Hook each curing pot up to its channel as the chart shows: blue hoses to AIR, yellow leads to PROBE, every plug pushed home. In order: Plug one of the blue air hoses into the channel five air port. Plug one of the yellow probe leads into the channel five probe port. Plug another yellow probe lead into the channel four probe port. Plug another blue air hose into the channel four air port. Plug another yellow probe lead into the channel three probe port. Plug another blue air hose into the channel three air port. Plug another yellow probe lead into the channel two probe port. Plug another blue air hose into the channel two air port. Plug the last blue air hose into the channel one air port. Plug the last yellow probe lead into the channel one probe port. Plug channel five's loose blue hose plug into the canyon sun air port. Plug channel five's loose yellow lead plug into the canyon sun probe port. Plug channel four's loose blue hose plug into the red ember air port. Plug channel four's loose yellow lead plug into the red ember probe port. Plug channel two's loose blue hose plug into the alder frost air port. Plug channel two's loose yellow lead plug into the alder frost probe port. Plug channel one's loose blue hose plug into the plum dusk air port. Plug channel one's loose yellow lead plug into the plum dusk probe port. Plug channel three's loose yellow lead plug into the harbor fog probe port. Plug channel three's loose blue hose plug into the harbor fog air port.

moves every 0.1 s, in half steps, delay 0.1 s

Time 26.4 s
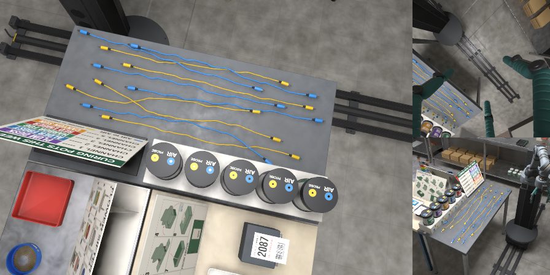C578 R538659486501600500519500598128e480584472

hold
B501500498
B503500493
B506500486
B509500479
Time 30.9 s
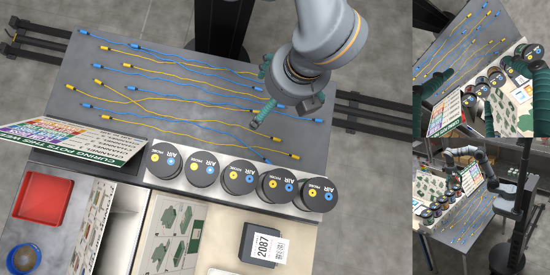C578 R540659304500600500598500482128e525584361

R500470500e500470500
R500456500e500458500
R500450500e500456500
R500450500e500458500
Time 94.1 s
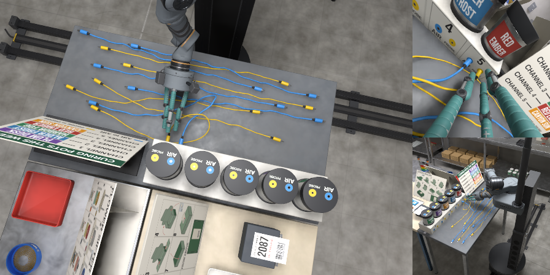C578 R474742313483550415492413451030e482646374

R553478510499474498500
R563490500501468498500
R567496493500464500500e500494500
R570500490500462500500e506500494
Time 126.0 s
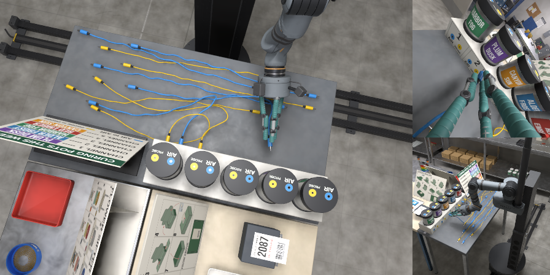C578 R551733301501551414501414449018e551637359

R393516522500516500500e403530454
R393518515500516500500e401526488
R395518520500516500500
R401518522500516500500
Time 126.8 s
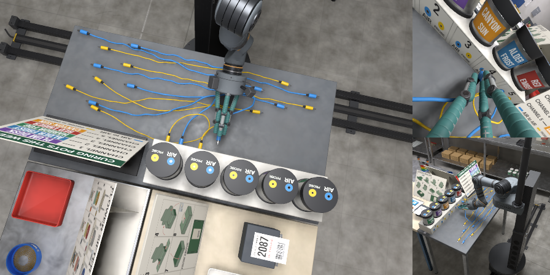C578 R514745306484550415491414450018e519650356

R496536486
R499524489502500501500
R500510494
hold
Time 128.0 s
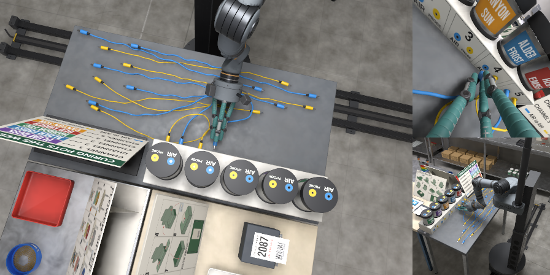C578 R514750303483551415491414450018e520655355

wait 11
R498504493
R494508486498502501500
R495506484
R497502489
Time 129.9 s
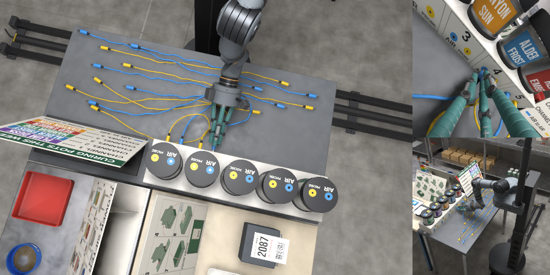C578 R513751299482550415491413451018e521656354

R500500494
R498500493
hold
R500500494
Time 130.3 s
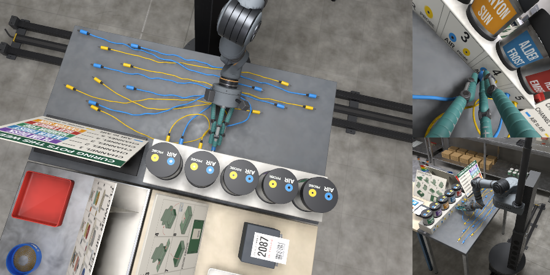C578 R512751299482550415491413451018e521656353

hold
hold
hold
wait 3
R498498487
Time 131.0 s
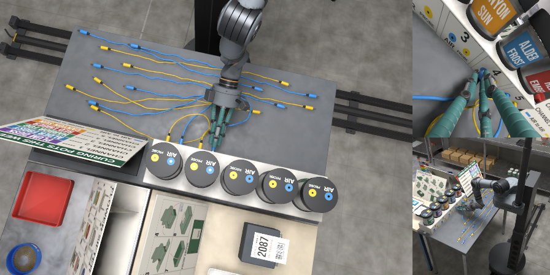C578 R513751299482550415491413451018e522656353

R494498477
R494496473
R495494475
R495494475
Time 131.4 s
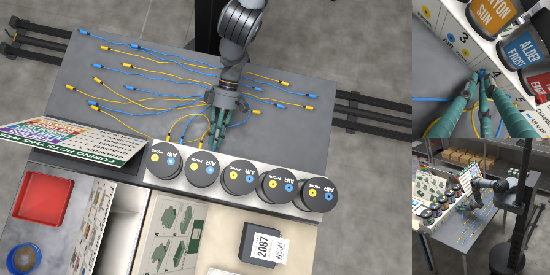C578 R512751297482552416490414449018e522655352

hold
R495494475
R495496482
R494496479
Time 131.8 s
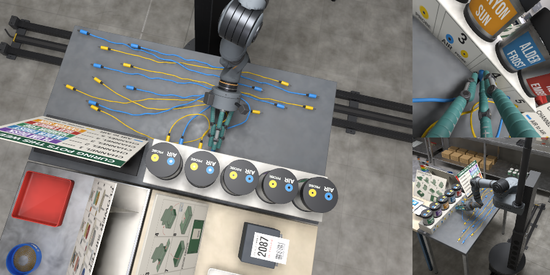C578 R512751296482552416490414449018e522654352

R494494477
hold
R493494475
hold
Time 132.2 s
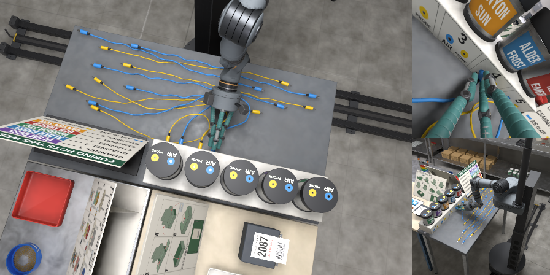C578 R512751296482552416490415449018e522654351

hold
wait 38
R495496484
R497498491493498502510
R497498495496500501509
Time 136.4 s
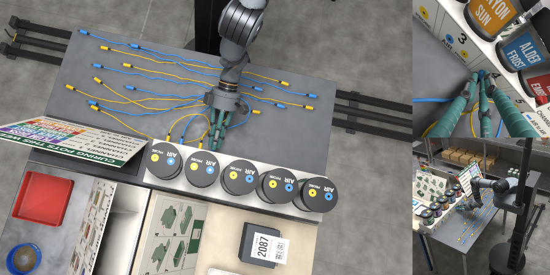C578 R512751296482552416490414449018e522655352

R499498498498500501511
R502496507
R504490516
R505476525
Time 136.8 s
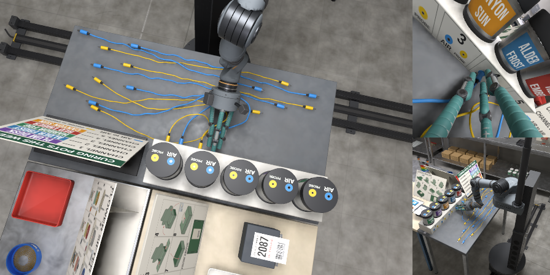C578 R512750297482550415491414451029e521654353

R508466536
R510456541498494499500
R514456542498488499494
R517468534500480500500
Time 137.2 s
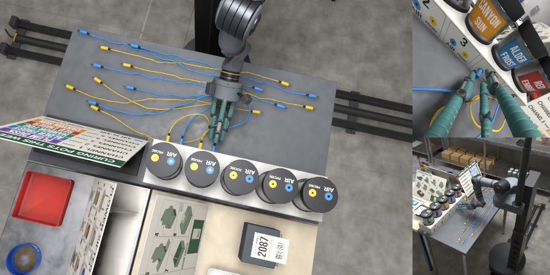C578 R514742305485550415492413451030e517647356

R519480527500474500500
R519490519498468499500
R521496515499462498500
R521498513501460498500
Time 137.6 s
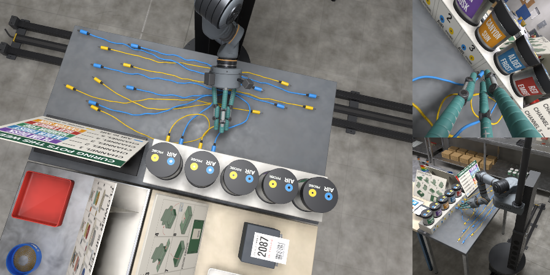C578 R518738310502550413502413450024e502645362

R521498515500460500500
R521500515500460500500
R521500515501460498500
R521500515501460498500
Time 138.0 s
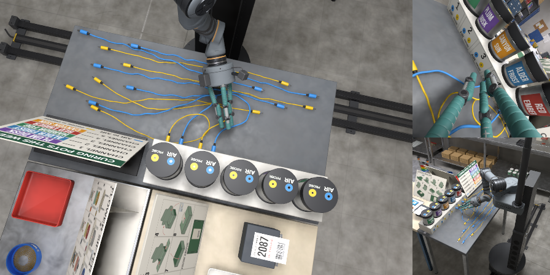C578 R523738313526550417516413453024e491644366

R520500517500462500500e475490507
R519502519500462500500
R519502519502462501500
R518504518502462501500
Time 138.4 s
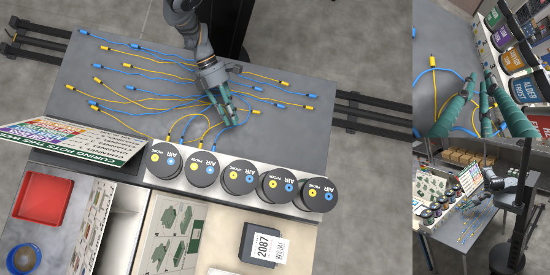C578 R527738317548549427528413459024e485643366

R518506518502462499500
R518506518501462498500
R517508520500462500500
R516508522500462500500
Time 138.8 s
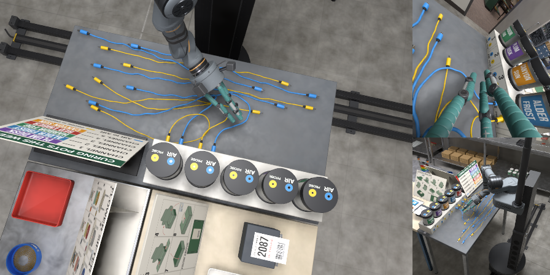C578 R531739320566550444538413468024e482644361

R516508522500462500500
R517508520500462500500
R517510520502464501500
R516510522502464501500
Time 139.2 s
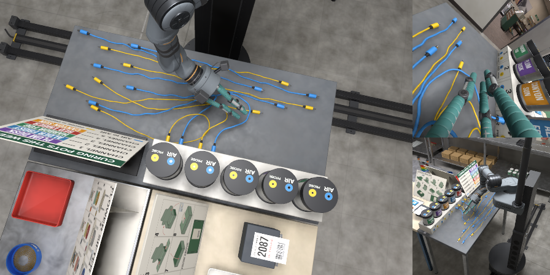C578 R534741325579550465546413480024e481646354

R516512522500464500500e520516475
R516520517500470500500
R519530514500478500500
R517538507500486500500
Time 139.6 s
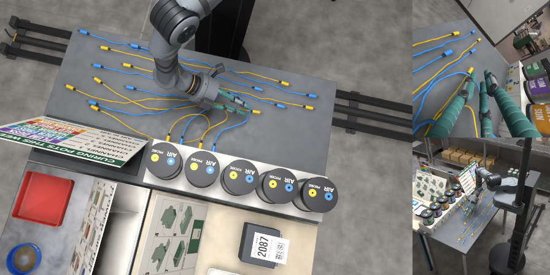C578 R538745329585550485549413491024e485652348

R514540502
R509532499499498502500
R506522500
hold
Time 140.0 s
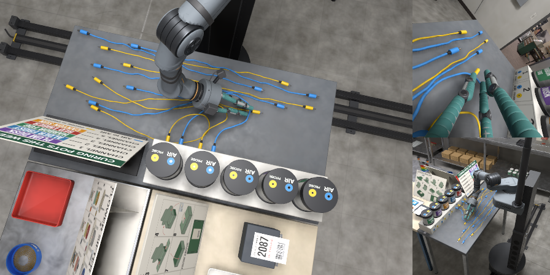C578 R541752330586550490549413494024e487659347

hold
hold
hold
R502502499
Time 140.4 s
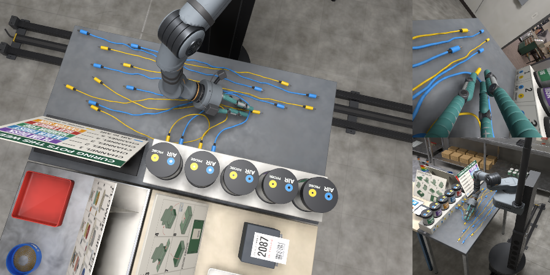C578 R541753330586550489550413494024e487659347

R506502500500502500500
R510502501500504500500
R511502504500504500500
R511502504
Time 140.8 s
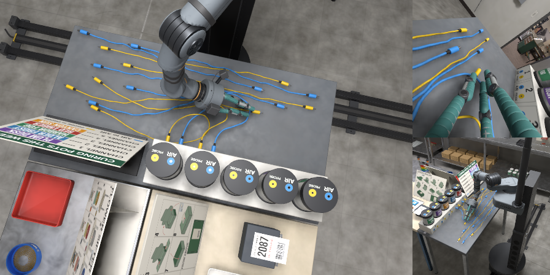C578 R543754330586550487550413493024e488659347

R512504502500502500500
R510504501500504500500
R510502501
R512502502500502500500
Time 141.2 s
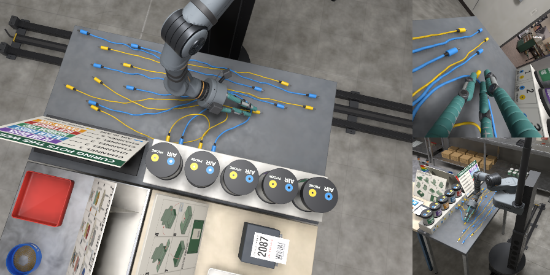C578 R545754330585550485549413492024e489659348

R514502502500502500500e515504507
R510506503
R508508502
R500498500
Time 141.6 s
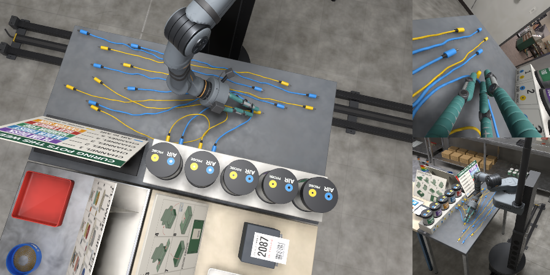C578 R546755330585550484550414491024e491660349

R500494500
hold
hold
hold
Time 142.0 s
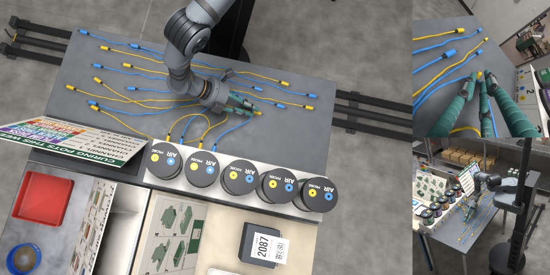C578 R546754330585550485550414491024e491659348

hold
R502504501
R502506501500500500476
R502506501
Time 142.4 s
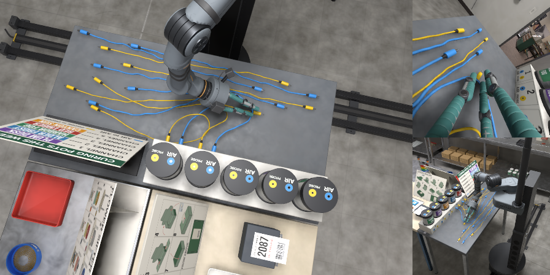C578 R546755331585550485549413491023e491660349

R502506501
hold
hold
hold
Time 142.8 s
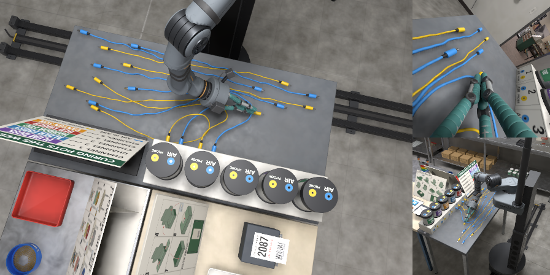C578 R546756331585550484549413491002e491661349

hold
hold
R500500500500500500522
R500498500
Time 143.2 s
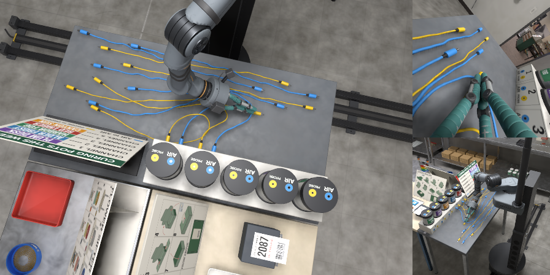C578 R546756331585550484549414491002e491660349

hold
hold
R494492500
R487486502
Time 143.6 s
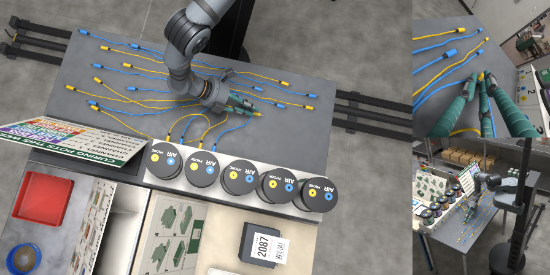C578 R546755331585550485549414491024e490660349

R482486505502500499500
R479492506
R487496502
R496498501
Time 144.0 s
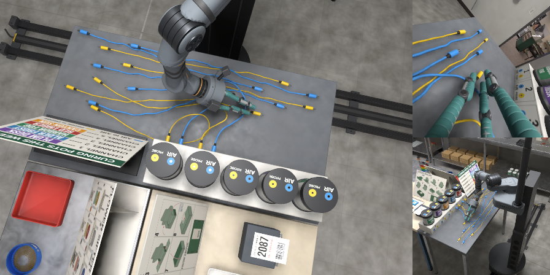C578 R542753332585550485549413490024e487658349

R500500500500498500500
R500500500
hold
hold
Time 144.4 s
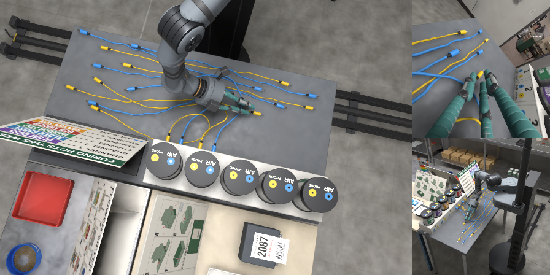C578 R542753332585550486549413491024e487658349

R505502497500504500500
R509504497500506500500
R511504497500506500500
R509504497500506500500
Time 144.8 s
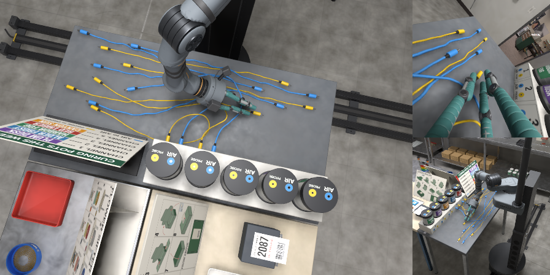C578 R544753331585550483549413489024e488658349

R509504497498506499500
R511504497498506499500
R511504497500506500500
R511504497500506500500
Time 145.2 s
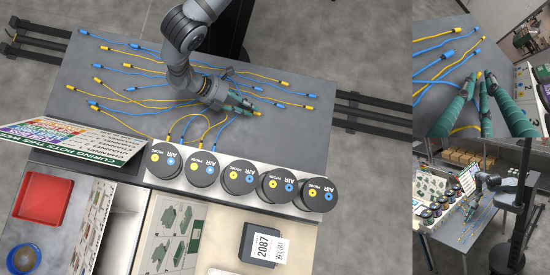C578 R546754330584550479548413488024e489659350

R509504497500506500500
R507506498500504500500
R502508499
R502508499
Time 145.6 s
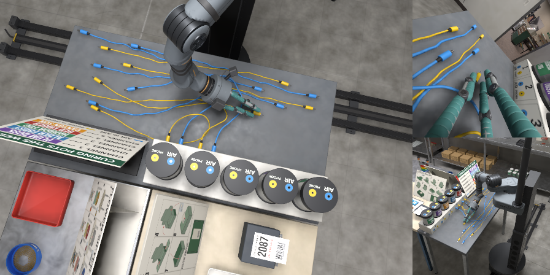C578 R548755330584550476548413486024e490660351

R502508499
R502510499
R502510501
R502510501
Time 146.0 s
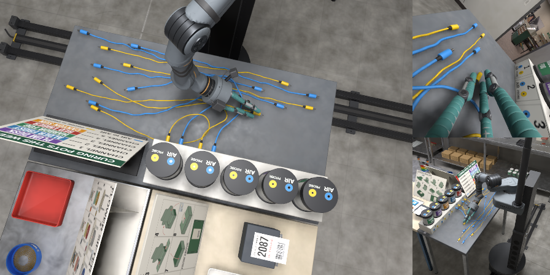C578 R548757330584549476547413486024e490662351

R502510499e509508505
R502508499
R500500500
hold
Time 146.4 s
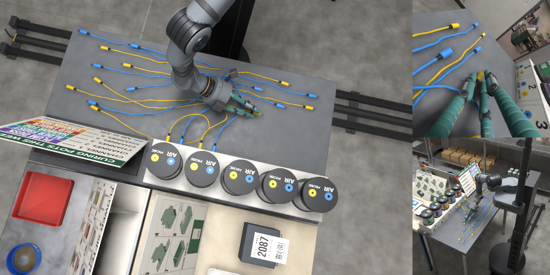C578 R548758330584549476547413487024e491663351

hold
hold
hold
hold
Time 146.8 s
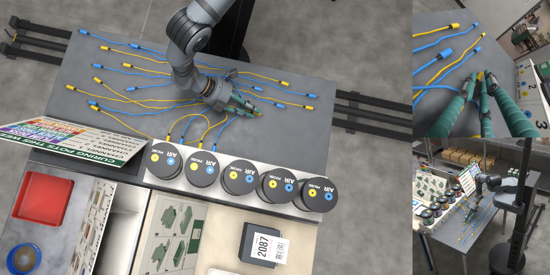C578 R548758330584550476548413486024e491663351

R500504500
R500506500500500500476
R502508501
R502510501
R502510501
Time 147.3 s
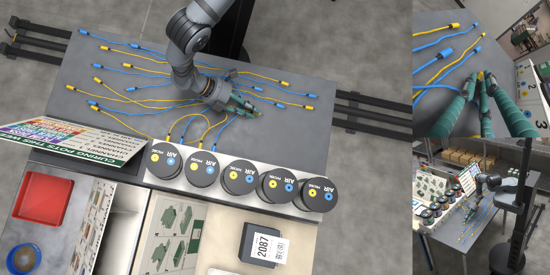C578 R548758330584549476547413487017e491664352

hold
hold
hold
hold
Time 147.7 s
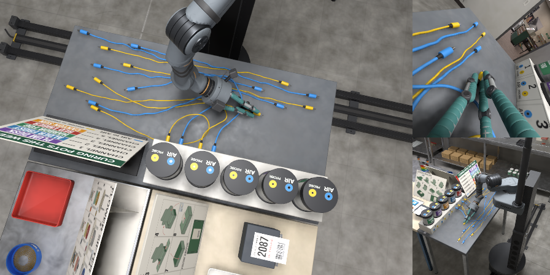C578 R548759330584549476547413487016e491664352

hold
hold
hold
hold
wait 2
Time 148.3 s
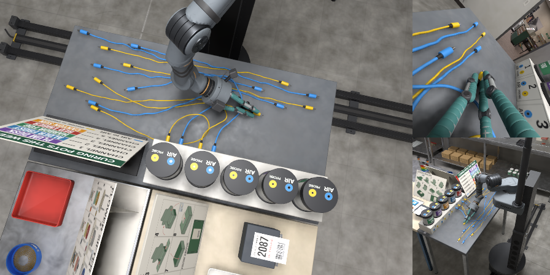C578 R548759330584549476547413487015e491664352

hold
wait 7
R502496499
R502482499503500503500
R501462498501504502500
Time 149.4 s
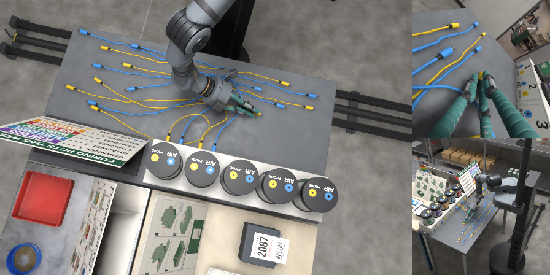C578 R548757329583550476548413486015e491661351

R499450498502508501500
R496450493500516500500
R495458490500522500500
R493470488501530498500
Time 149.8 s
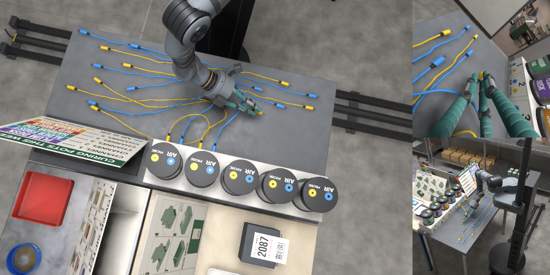C578 R548747328579552467548414480016e490650353

R490480484499534498500
R488484484498536499500
R490486486500538500500
R490486486500538500500
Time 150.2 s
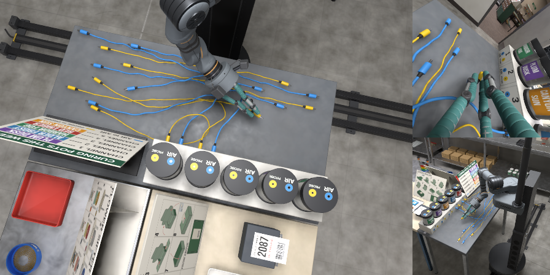C578 R545743325568551447540414468015e489647360

R490484486498536499500e516494530
R488484486498536499500e520494525
R490486486500538500500
R488486486500538500500
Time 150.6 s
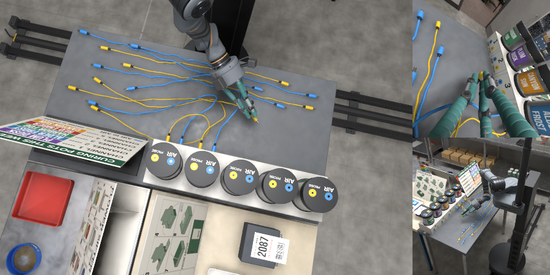C578 R543740322550551431530414458015e493645364

R486488485500536500500
R485494481498536499500
R486498477498538501500
R484504472499538502500e570514471
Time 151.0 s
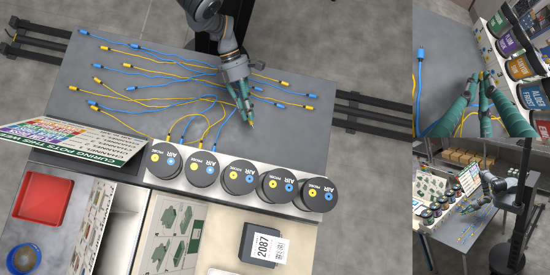C578 R540738318530551419518414452015e500646362

R482510469499538502500
R483512468499538502500
R483512468499538502500
R483512466498538501500
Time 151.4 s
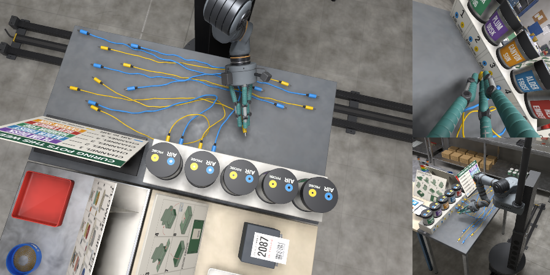C578 R536740311507552415505414448016e519648355

R483514466498538501500
R485520466499534502500
R488526465500526500500
R489532467500518500500
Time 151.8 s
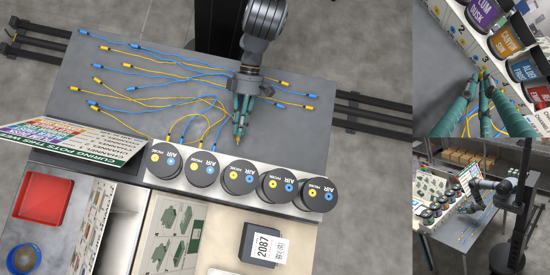C578 R532744304486551415493414450015e538650352

R494536471500510500500
R496528478
R500520487
R500510494
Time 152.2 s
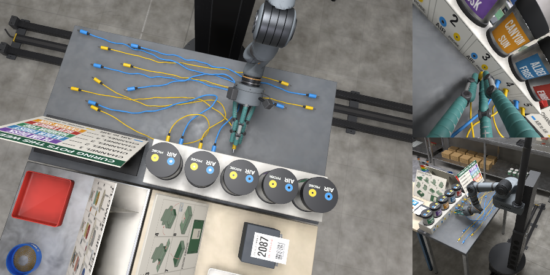C578 R531750300482551416491414450015e542655351

hold
hold
hold
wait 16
R498502493498502499500
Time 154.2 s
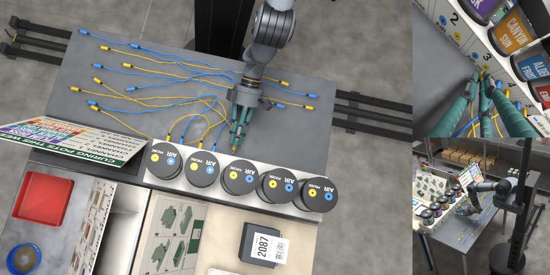C578 R531751299483551416491414450015e542655351

R496502484
R496502484
R499500489
R500500492
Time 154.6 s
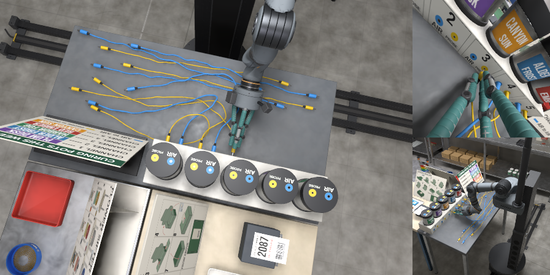C578 R530751297482550415491413451015e542656351

R498500493
R498500493
R498498493
R499498491
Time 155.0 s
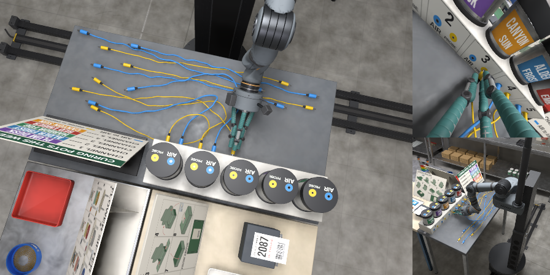C578 R530751296482550415491414451015e542655350

R499500491
hold
R500500494
hold
